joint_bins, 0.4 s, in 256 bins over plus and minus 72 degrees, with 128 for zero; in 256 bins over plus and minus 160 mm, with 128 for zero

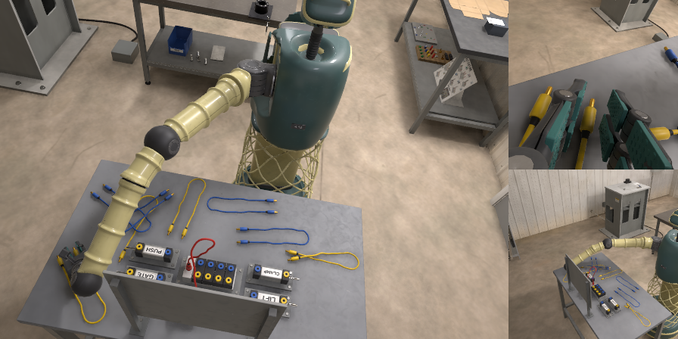R joints 100 32 14 39 -67 -95 -50, 781 -769 37, -63 -53 -57, -65 76 1, 27. Torso joints 641. Base. Camera 1301 -244 1299, -61 5 -79, -6 99 11

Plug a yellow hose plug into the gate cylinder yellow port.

127 128 128 127 128 128 128 63 128 128 128 128
